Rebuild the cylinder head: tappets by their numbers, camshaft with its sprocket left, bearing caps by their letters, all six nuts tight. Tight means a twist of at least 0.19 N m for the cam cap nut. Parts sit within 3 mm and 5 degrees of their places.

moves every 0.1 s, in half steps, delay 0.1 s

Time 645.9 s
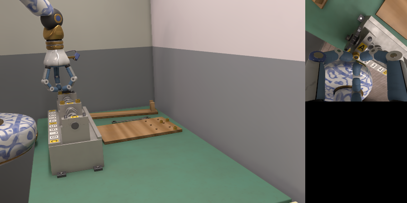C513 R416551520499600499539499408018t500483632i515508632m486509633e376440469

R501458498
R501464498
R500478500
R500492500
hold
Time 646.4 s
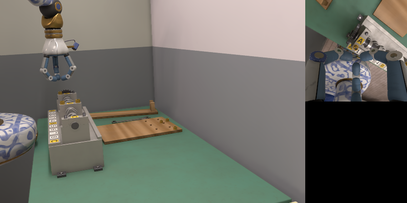C513 R416542520499600499539500408018t500483633i515508632m486508633e380442458

hold
hold
hold
R500504500497498501500
R498508499497496501500e505500508
R496512499497492503500e510502508
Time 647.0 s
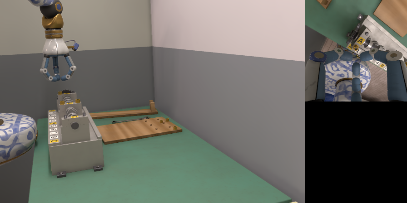C513 R416543520499600498540499408018t500483633i515508632m486508633e380442459

R497514497496490505500e510500514
R496518499495488507500e507498522
R494520498494486506500e506498525
R495520496494484506500e502500529
R496518494494482506500e498498529
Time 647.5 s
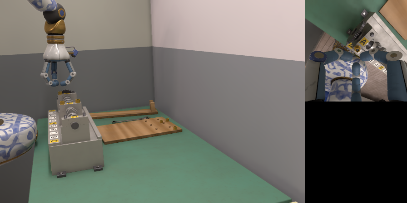C513 R414547519494600493550497414018t500483633i515508632m486508633e382442464

R496518494492480504500e495498532
R498516495493480502500e490498533
R500512494495478502500e485498531
R500506494497478503500e479496529
R501502496497478501500e477496523
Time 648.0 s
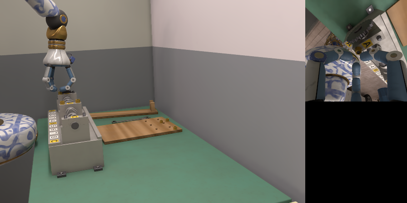C513 R414551517492599486566495425018t500483633i515508632m486508633e381441472

R503496497498478499500
R505492498501478498500e473498511
R506488500503480497500e467496509
R505484504505478498500
R505482504507480498500
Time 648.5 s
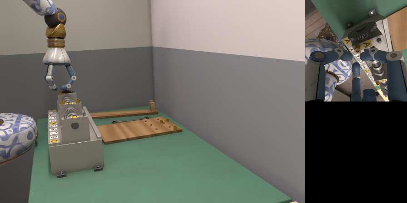C513 R415550517496599486580495441018t500483633i515508632m486508633e374440476

R505482504507482498500
R502482505507482498500e481498487
R502482505509484499500e487498483
R502482507511482500500e488498481
R501484504509486499500e491500484
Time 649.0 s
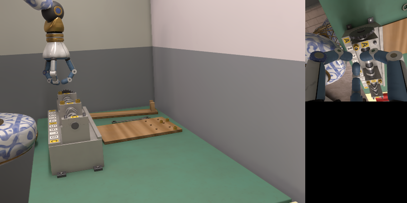C513 R416545519499600494589498455018t500483633i515508632m486508633e368440474

R501488504506490500500
R501490504504492499500
R499494502503494499500
R499498502502498501500
hold
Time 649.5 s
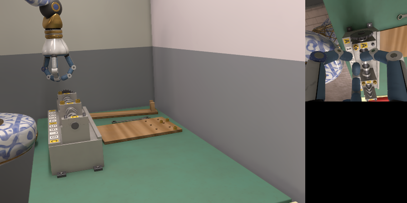C513 R416542520500600499593500462018t500483633i515508632m486508633e366440471

hold
hold
R519498500500498500500t500499500i501501500m499501500
R541498504500494500500
R565502508500484500500
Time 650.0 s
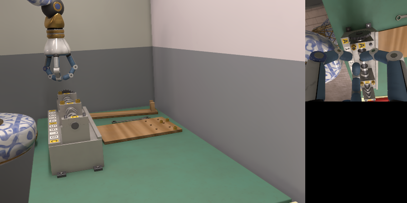C513 R419542520499600499593500463019t500483633i515509632m485509633e367440472

R583504511500470500500m499500500
R598508512500460500500
R608512513501454498500e569518550
R608520513501450498500
R605526514501448498500
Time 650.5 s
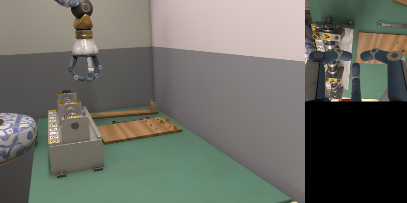C513 R444544523499600499600501497020t500482633i516509632m484509633e383442483

R603534514501448498500
R603540514501448498500
R600548512503450499500
R598554512503450499500
R595556513501448498500
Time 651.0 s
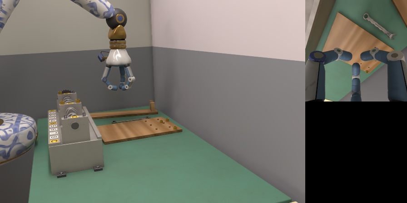C513 R472555526498600499590502544020t500482633i516509632m484509633e407454492

R593558512501448498500
R591562514503450497500
R587566512503452497500
R579566511501458498500
R567564509501468498500
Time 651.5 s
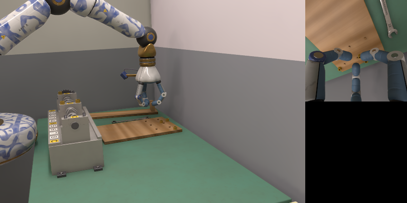C513 R497572528498600499560502580020t500482633i516509632m484509633e429475496

R546556508501482496500
R526542505501492496500
R509524503
hold
hold
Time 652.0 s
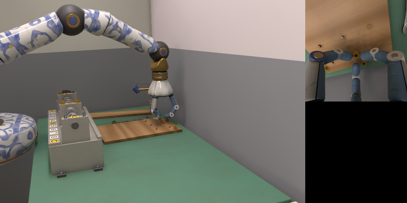C513 R506583529499600500550501587020t500482633i516509632m484509633e438491497

R500498500
hold
R500508500
R502516501
R502518501
R500514500t500503500i498499500m503499500
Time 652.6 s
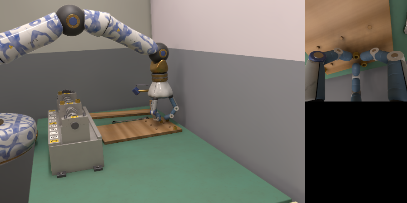C513 R506585529499600500550501587020t500482633i516509632m484509633e438492498

Rt500505500i496498500m504498500
R500502500t500505500m504498500
Rt500505500i496497500m504497500
Rt500505500i496497500m504497500
Rt500499500i500499500m505497500
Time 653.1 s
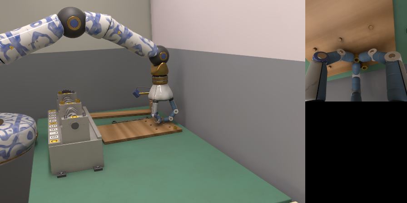C513 R506587529500600500550501587011t500488633i512507633m488507633e439493498

Rt500501498i498499498m503499498
Rt500503496i495497495m505497495
Rt500504497i495498496m503498496
hold
R498496499t500503499i496498498
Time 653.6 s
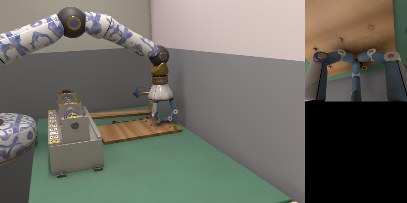C513 R506587529500600500550501587008t500488632i512506632m490506632e439493498

R494484500500498500500
R487468500500494500500
R472452496500480500500
R455444495499464502500
R444444495499448502500
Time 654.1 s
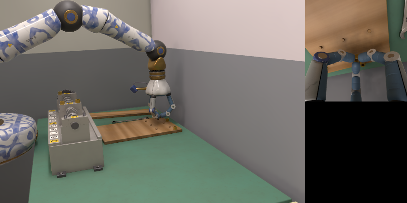C513 R503581529500600500544500590008t500489632i511507632m490506632e436486496

R440450495500438500500t500503498i495497497m504498497
R439454493500434500500m505497497
R439454493499434502500t500504497
R436456494499434502500
R436458494499436502500
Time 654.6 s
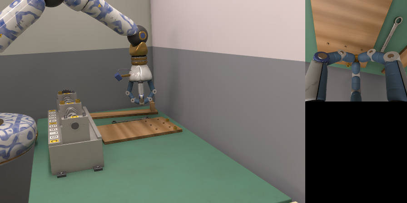C513 R487567528500600500488500599008t500489632i511506632m490506632e425468489

R436460494499436502500
R434462493499434502500
R432464493499434502500
R432466493499436502500
R432470495499436502500
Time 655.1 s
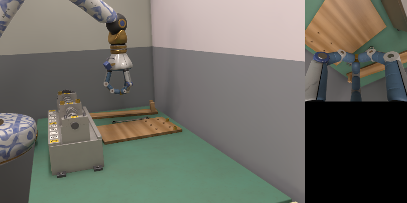C513 R469557527500600500432500574008t500489632i511506632m490506632e413455482

R430472494499436502500
R428478493499434502500
R426482493499434502500
R426488493499436502500
R424494492499438502500
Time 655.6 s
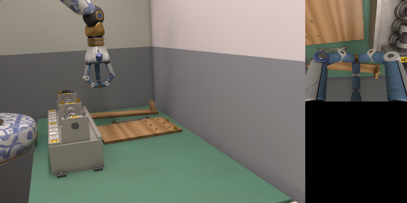C513 R449550525500600499402500520008t500489632i511506632m490506632e398447476

R424500494499448502500
R428502493499460502500
R443506494499478502500
R461508497
R482506498
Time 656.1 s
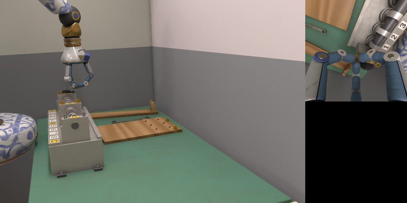C513 R429550524500600499402500478008t500489632i511506632m490506632e384442475

hold
hold
hold
R501500503
R501502503502500501500
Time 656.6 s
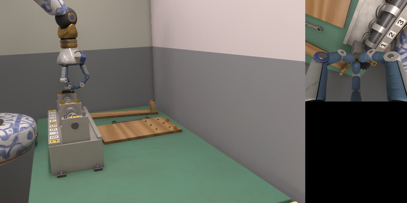C513 R427551523499600499402499478008t500489632i511506632m490506632e382441475

R500506500
R500506500t500503498i495496496m506497496
R500506500
R500504500
R500502500
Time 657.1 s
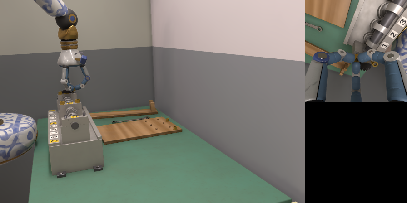C513 R427552524499600500403499478008t500489632i511506632m490506632e384442475

hold
hold
hold
R500500500500514500500
R500500500500534500500i496497498m504498497
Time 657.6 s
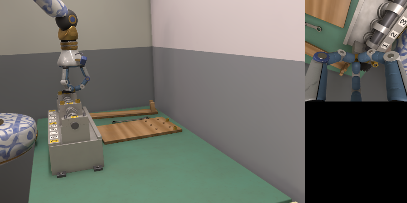C513 R427553524499600500402499478008t500489632i511506632m490506632e384442475

R500500500500564500500t500502499i497498498m503498498
R500500500500592500500i496498498
R500500500500604500500t500503498m504498497
R500500500498606499500t500504498i495497497m505497497
R500500500498606499500i494497496m505497496
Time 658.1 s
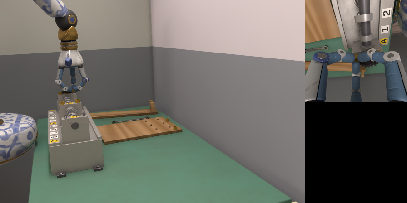C513 R427553524499600500410499543008t500488632i512506632m490506632e383442476

R500500500500606500500
R500498500500606500500
R500498500500606500500
R500500500500606500500
R500500500500606500500
